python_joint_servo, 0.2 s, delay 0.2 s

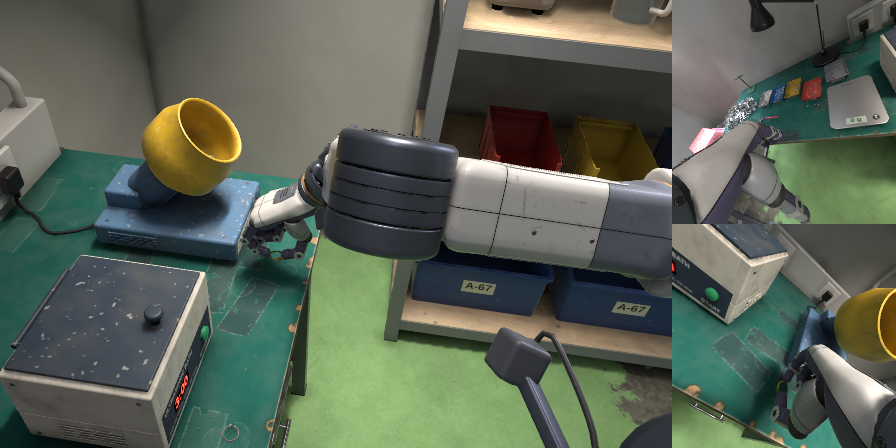R joints 103 14 115 105 127 62 75, 390 -627 39, 0 0 -100, 86 -51 0, 7, tips 18 31 106, 18 62 108, 7 44 64, -10 41 58, -21 41 52. L joints 105 13 -84 105 69 -96 90, 499 -53 260, 0 0 -100, -100 0 0, 96, tips 15 12 123, 21 -106 124, 4 -106 125, -13 -107 122, -28 -104 102. Torso joints 512. Base. Camera 583 -16 672, -33 -68 -66, -92 38 6
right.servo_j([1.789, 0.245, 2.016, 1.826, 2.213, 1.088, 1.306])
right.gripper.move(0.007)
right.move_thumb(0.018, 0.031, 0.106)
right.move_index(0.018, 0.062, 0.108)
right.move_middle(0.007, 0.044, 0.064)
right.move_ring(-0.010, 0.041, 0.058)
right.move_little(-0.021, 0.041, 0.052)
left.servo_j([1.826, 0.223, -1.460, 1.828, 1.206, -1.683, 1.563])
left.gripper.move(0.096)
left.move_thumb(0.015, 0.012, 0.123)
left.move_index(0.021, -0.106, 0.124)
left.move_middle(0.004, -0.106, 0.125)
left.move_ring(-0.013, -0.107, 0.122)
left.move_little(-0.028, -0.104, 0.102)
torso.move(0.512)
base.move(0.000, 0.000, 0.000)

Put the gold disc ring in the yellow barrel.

right.servo_j([1.815, 0.251, 1.984, 1.829, 2.177, 1.101, 1.320])
right.gripper.move(0.000)
right.move_thumb(0.018, 0.032, 0.105)
right.move_index(0.018, 0.058, 0.106)
right.move_middle(0.007, 0.044, 0.065)
right.move_little(-0.021, 0.040, 0.053)
left.servo_j([1.826, 0.223, -1.460, 1.829, 1.206, -1.684, 1.564])
